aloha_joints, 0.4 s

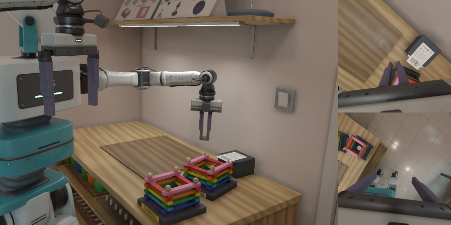R joints 137 31 -99 101 -47 98 -110, 356 -110 406, 0 0 -100, 0 -100 0, 128. L joints 58 80 -51 77 -97 96 105, 409 594 154, -1 1 -100, 93 36 0, 17. Torso joints 385. Base. Camera 925 -667 572, -47 85 -23, 87 49 3
[1.018, 1.397, -0.894, 1.338, -1.696, 1.683, 1.840, 0.13, 2.398, 0.534, -1.737, 1.761, -0.827, 1.705, -1.924, 1.00, 0.385, 0.000, 0.000, 0.000]

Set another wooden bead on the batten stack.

[1.181, 1.102, -0.933, 1.174, -1.852, 1.768, 1.900, 0.00, 2.398, 0.535, -1.737, 1.761, -0.827, 1.704, -1.924, 1.00, 0.385, 0.000, 0.000, 0.000]
